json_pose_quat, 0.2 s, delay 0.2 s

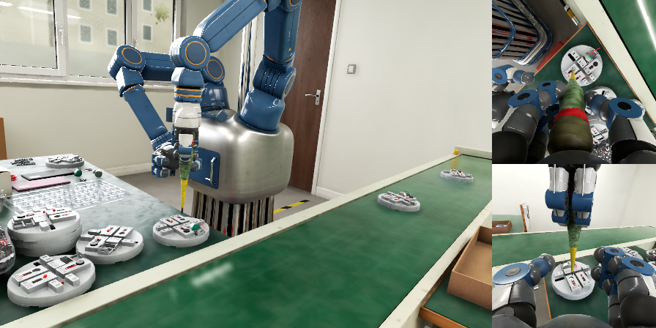R 434 217 136, 42 90 -4, 91 -42 2, 48, tips 0 -36 116, 15 34 118, -15 34 118. L 468 293 190, 0 0 -100, 62 79 0, 17, tips 0 23 114, 17 -19 116, -18 -15 115. Camera 929 907 360, -71 -66 -24, -69 72 8
{"right": {"position": [0.434, 0.217, 0.136], "rotation": [0.366, -0.605, -0.392, -0.588], "gripper": 0.048, "thumb": [0.000, -0.036, 0.116], "index": [0.015, 0.034, 0.118], "middle": [-0.015, 0.034, 0.118]}, "left": {"position": [0.468, 0.293, 0.190], "rotation": [0.002, 0.327, 0.945, 0.001], "gripper": 0.017, "thumb": [0.000, 0.023, 0.114], "index": [0.017, -0.019, 0.116], "middle": [-0.018, -0.015, 0.115]}}

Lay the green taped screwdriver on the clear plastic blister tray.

{"right": {"position": [0.460, 0.262, 0.142], "rotation": [0.364, -0.601, -0.447, -0.553], "middle": [-0.015, 0.035, 0.118]}, "left": {"gripper": 0.002, "thumb": [0.000, 0.016, 0.111], "index": [0.005, -0.010, 0.111], "middle": [-0.005, -0.011, 0.112]}}
